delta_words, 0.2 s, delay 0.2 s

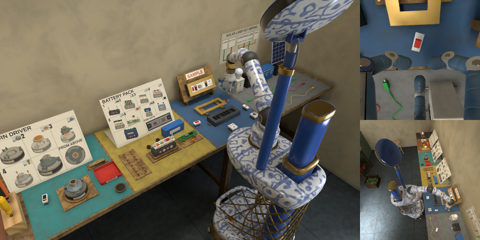R 343 1058 1675, -1 100 0, -5 0 100, 28, tips 0 -22 132, 19 11 132, -19 11 132. Base. Camera 1138, 0 62 78, 100 0 0

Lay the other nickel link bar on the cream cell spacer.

R left 3 down 37 away 2 tipaway 1t500500500i501500500m500500500 B500500500
